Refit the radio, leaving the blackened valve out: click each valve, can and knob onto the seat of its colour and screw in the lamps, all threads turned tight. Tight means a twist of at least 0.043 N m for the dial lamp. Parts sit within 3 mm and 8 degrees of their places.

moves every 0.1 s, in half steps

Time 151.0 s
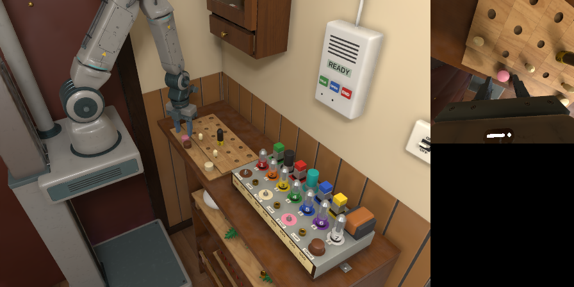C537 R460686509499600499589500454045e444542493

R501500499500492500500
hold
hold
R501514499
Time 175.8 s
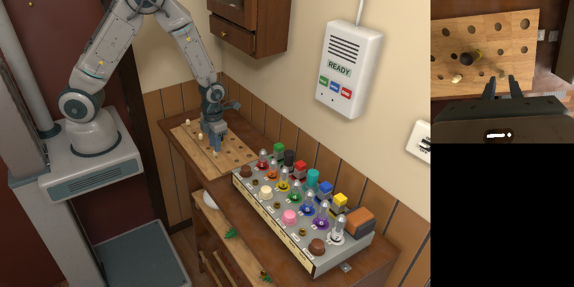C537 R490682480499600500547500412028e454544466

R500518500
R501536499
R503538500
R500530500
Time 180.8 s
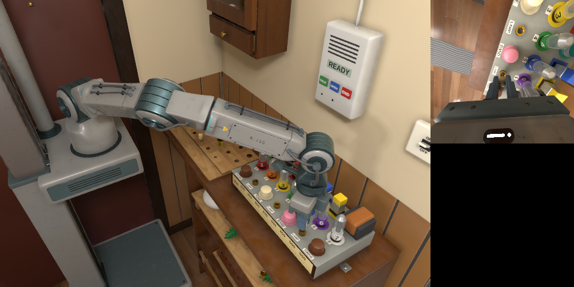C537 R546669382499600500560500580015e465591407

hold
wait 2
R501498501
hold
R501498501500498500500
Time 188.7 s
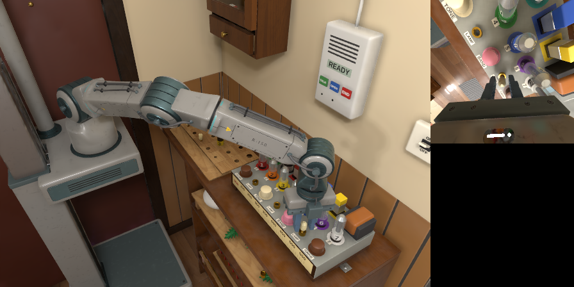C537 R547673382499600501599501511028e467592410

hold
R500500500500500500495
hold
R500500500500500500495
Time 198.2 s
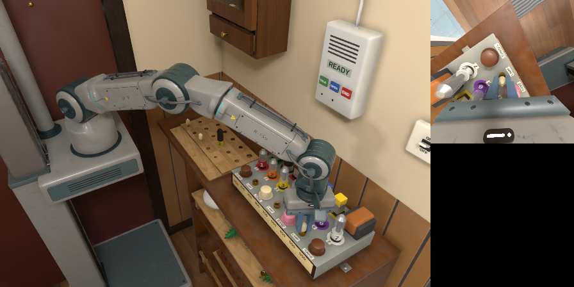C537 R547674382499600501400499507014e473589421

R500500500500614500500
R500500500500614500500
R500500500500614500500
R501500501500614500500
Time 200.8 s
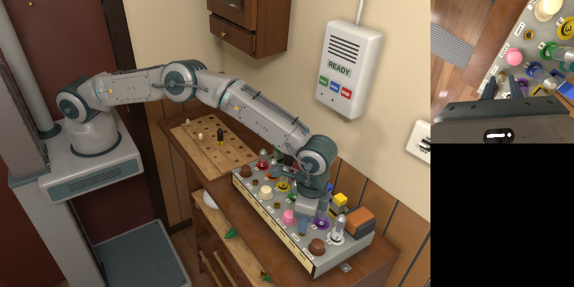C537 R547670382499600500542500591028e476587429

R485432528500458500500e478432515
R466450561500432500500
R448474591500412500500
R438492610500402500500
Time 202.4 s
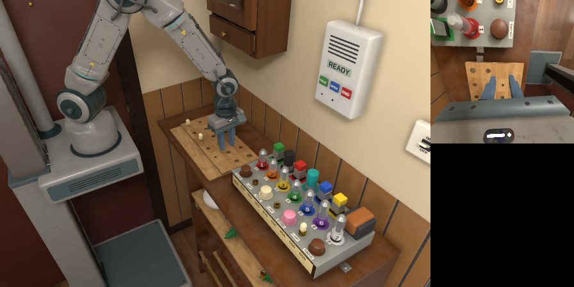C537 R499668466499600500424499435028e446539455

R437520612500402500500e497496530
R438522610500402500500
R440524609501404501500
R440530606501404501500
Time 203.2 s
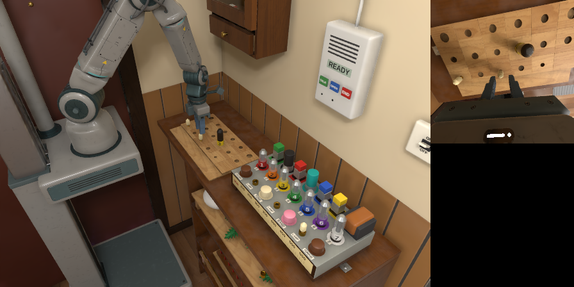C537 R476681506499600500544500410028e453544472

R497506503500492500500
R500500500
hold
hold
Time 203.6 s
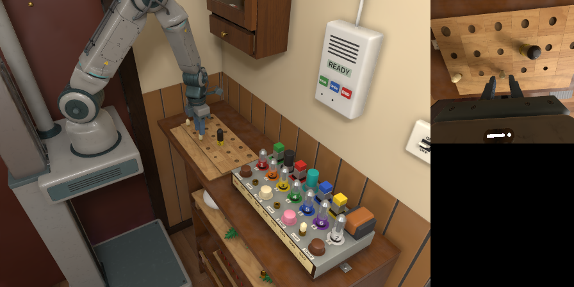C537 R476682506499600499548500412028e453544473

hold
R500518500
R500536500e525522512
R501538501e526524514
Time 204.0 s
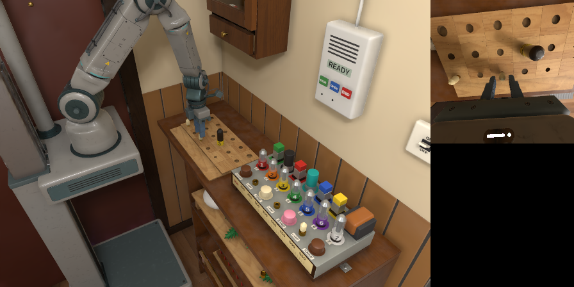C537 R476686506499600499548500412028e456547474

R501530499e518518516
R500516500e509510513
Re503502506
hold
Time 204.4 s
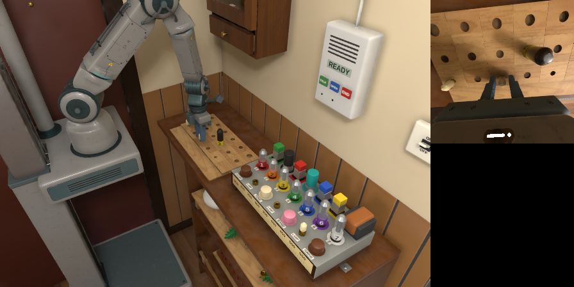C537 R476690506499600499548500412028e459549477

R500500500500500500495
R500500500
R500500500500500500495
hold
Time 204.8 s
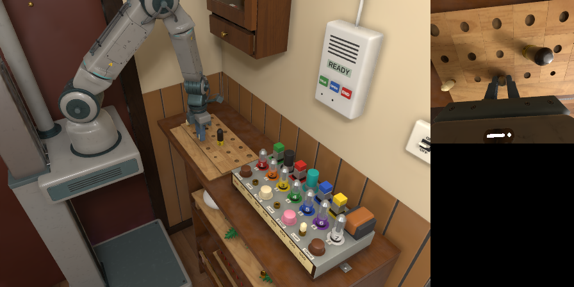C537 R476690506499600499548500412018e459549477

R500500500500500500495
hold
R500500500500500500495
hold
R500500500500500500495
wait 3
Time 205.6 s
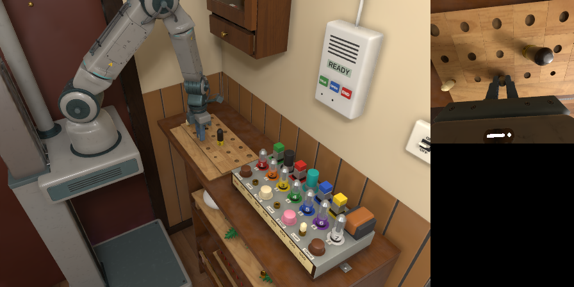C537 R476690506499600499548500412015e459549477

hold
R499500499
hold
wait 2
R500480500
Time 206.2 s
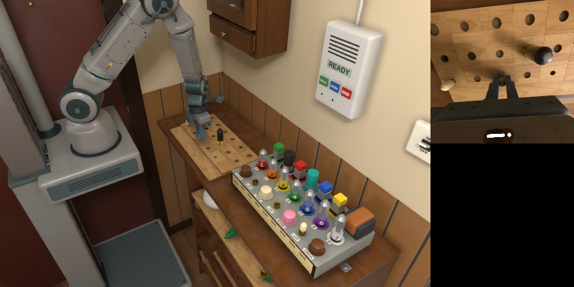C537 R476690506499600499548500412015e459549477

R502456496500498500500
R510432478500486500500
R525420456500468500500
R540428428500450500500
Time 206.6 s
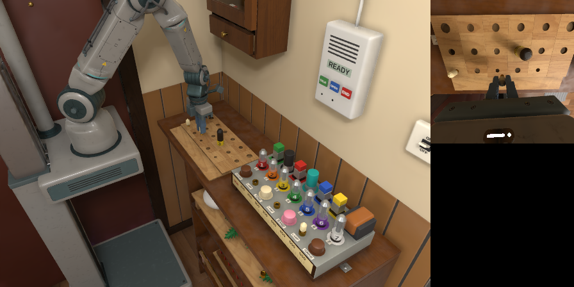C537 R478676501500600499557500418015e451542465

R552448409501436501500
R560466397501430501500
R562476392500428500500e491518395
R562484392499426499500e493526401
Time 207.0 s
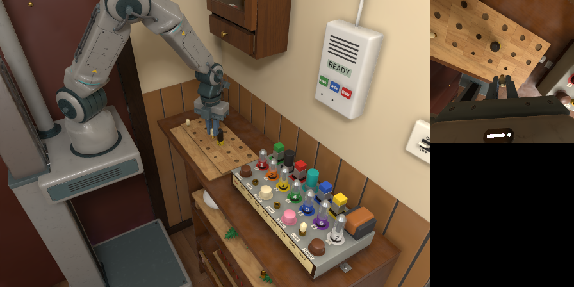C537 R491668480499600501590501456015e447542442

R562490390499428499500e493534406
R563492391500428500500e494540411
R562490392499428501500e493544415
R562492392499428499500
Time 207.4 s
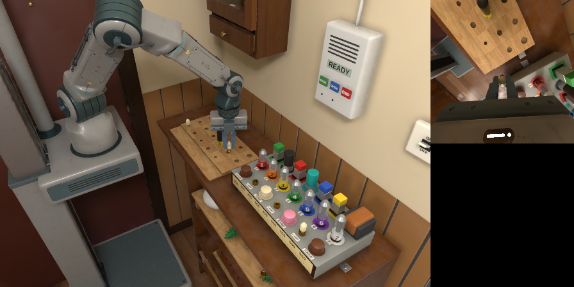C537 R504665457499600500600501508015e446551422

R562492392499428499500
R563492391500428500500
R563494391500426500500
R562496392499426499500e504564442
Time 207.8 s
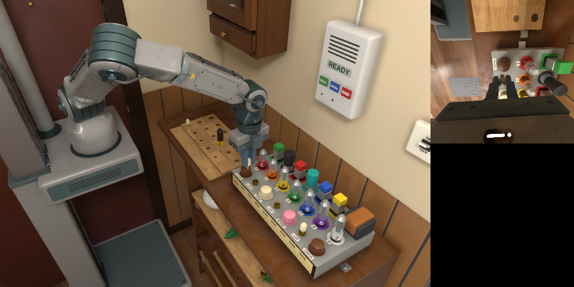C537 R518664433499600501581501558015e445563407

R562498392499428499500
R561506395500428500500
R558516404500430500500
R541524430499442499500
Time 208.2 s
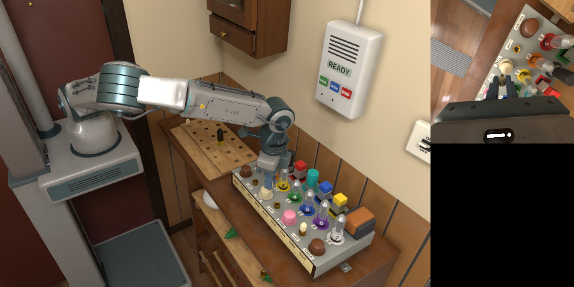C537 R531665411499600501541500591015e449578398

R523528460499458499500
R509518486499478499500
R503506497499492499500
hold
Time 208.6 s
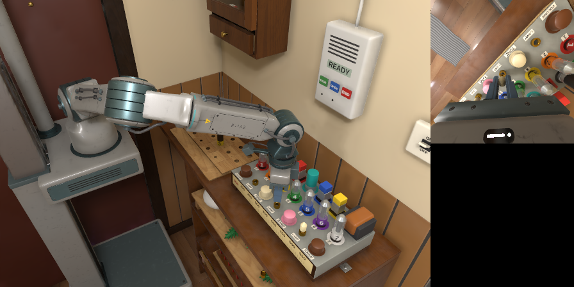C537 R534669405499600500522500597015e450583397

hold
hold
R501508501
R501516501
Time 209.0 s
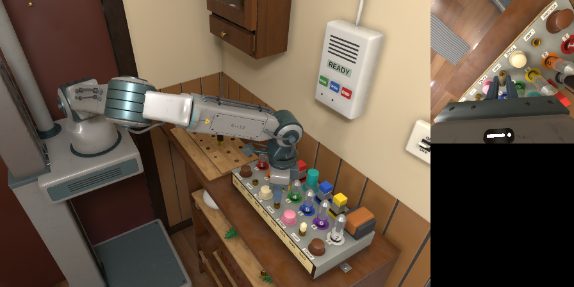C537 R534670405500600500522500598015e451583397

R501518501e502518493
R501512501501508499500e500512494
R500508500501550499500e504496504
R500504500500594500500e508482515
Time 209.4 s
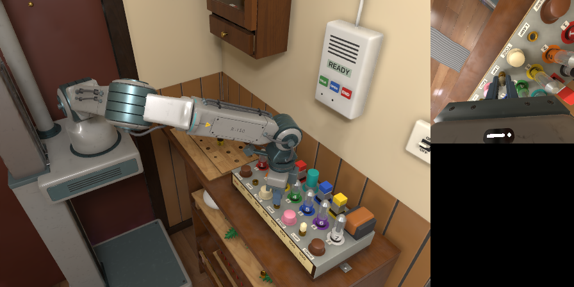C537 R534672405500600500546500589015e451585396

R500504500501616501500
R500504500501620501500
R500504500500620500500e509478522
R500504500500620500500
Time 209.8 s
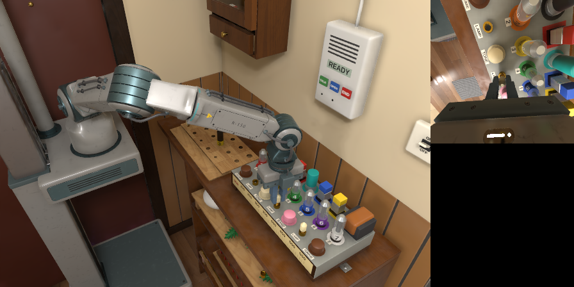C537 R534672405500600500598500521015e453579401

R500504500501620501500
R500504500501620501500e510482523
R500502500500620500500
R500502500500620500500
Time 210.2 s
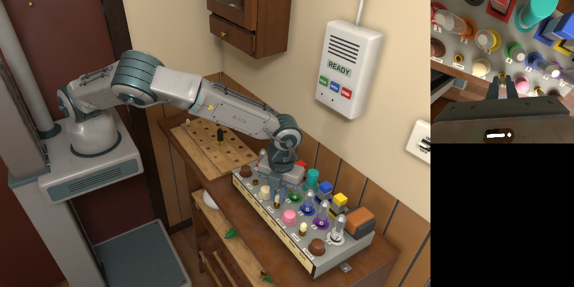C537 R534672406499600500578501437015e455575406

R500502500500620500500e510482526
R500502500501620499500
R500502500501620499500
R500502500500620500500
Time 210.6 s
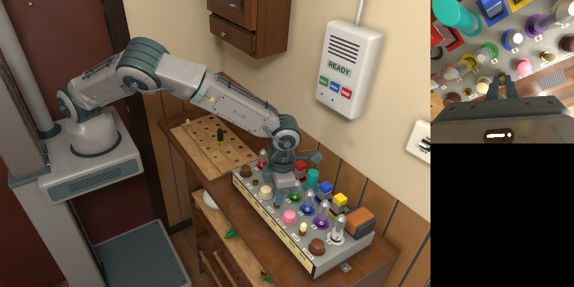C537 R534672406499600501499501400015e457570413

R500502500500620500500e513486529
R500502500500620500500
R500502500500620500500
R500502500500618500500
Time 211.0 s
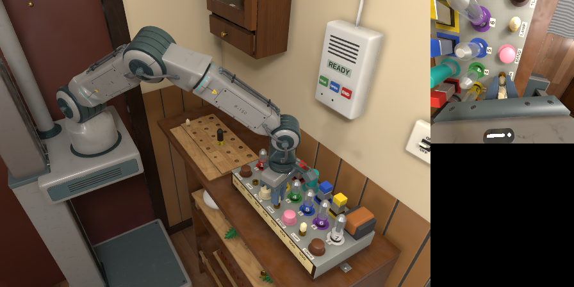C537 R534673406499600501421500438015e461567420

R500502500500618500500e511490530
R501502499500620500500
R501502499500620500500
R501502499499620499500
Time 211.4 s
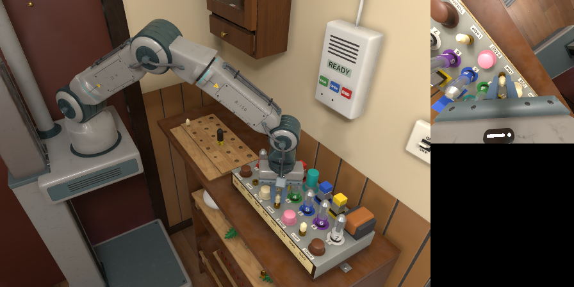C537 R534673406499600501403499522015e464566427

R501500499499620499500e513494532
R501500499500618500500
R501500499500618500500
R501500499500620500500
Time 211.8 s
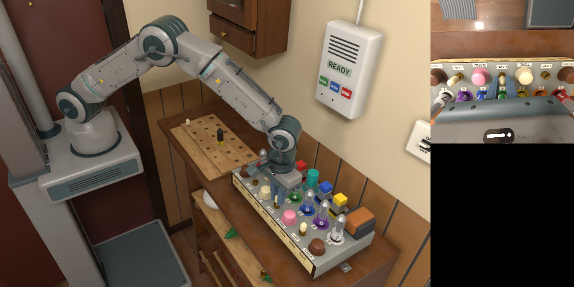C537 R534673406499600501446499584015e467565434

R501500499500620500500
R501500499500612500500e513504529
R501500499500570500500
hold
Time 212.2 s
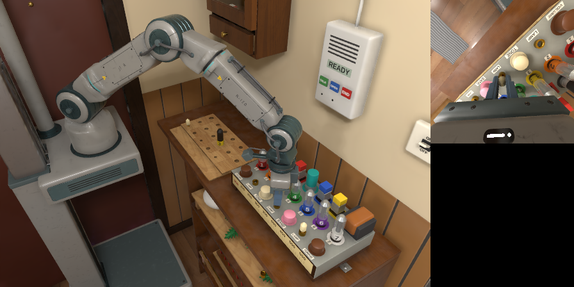C537 R534673406499600501519499598015e469566440

hold
hold
R501500499500500500513
hold
hold
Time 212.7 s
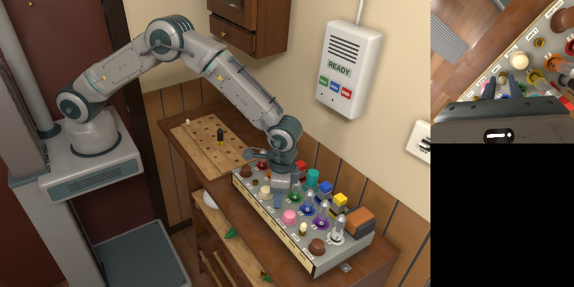C537 R534673405499600501520499598028e469566441

R499500501500498500500
R499500501500472500500
R499500501500428500500
R500500500500398500500
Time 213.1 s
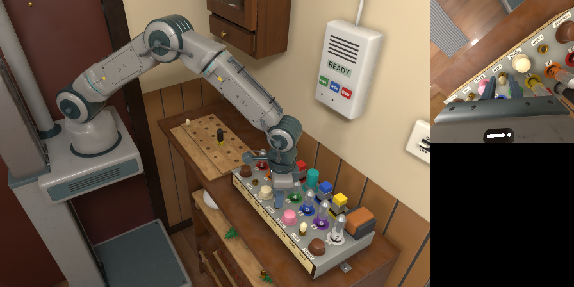C537 R534673405499600501495499600028e469565439

R500500500500388500500e485496465
R500500500500386500500
R500500500500386500500
R499500501500388500500
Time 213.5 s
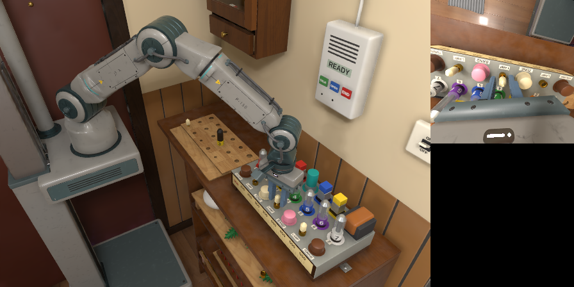C537 R534673405499600500429499571028e466565432

R499500501500388500500e483504464
R500500500500386500500
R500500500500386500500
R500500500500388500500
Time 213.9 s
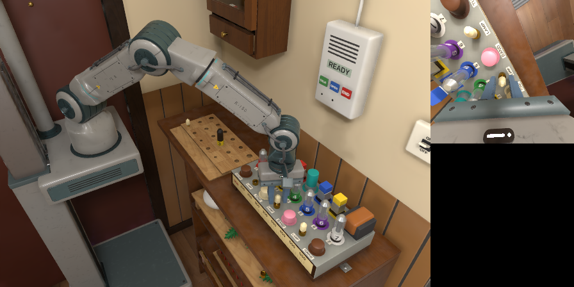C537 R534673405499600500401499483028e463566425

R499500501500388500500
R500500500500388500500e485512462
R500500500501386501500
R499500499501386501500
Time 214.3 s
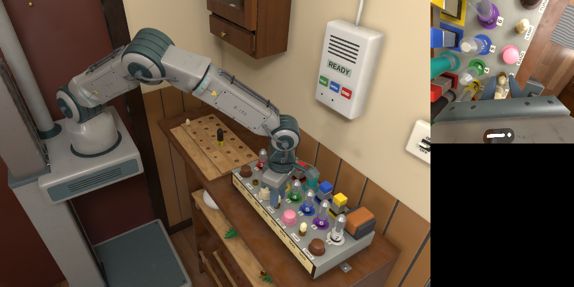C537 R534673406499600500447500415028e460568417

R500500500500388500500
R500500500500388500500
R500500500500386500500e487518468
R500500500500386500500
